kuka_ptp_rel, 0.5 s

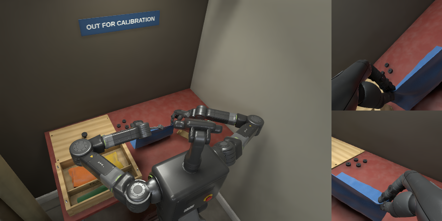R joints 63 76 -68 124 64 -40 55, 441 -216 997, 7 44 -90, 98 13 14, 0, tips 13 39 126, 24 47 125, 6 51 126, -10 43 56, -22 42 51. L joints 90 28 -90 122 43 -85 83, 443 21 1014, 15 0 -99, -97 21 -14, 0, tips 15 -36 126, 25 -48 125, 8 -50 127, -10 -43 56, -22 -41 51. Torso joints 321. Base. Camera -318 369 2026, 59 -41 -69, -49 -87 9

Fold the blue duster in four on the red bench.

R: PTP_REL {A1 -5.32, A2 3.07, A3 -1.56, A4 3.98, A5 -8.38, A6 4.30, A7 5.49}
L: PTP_REL {A1 -3.51, A2 -0.29, A3 -2.60, A4 4.55, A5 -5.19, A6 -2.57, A7 4.56}
L: GRIP(0.1)
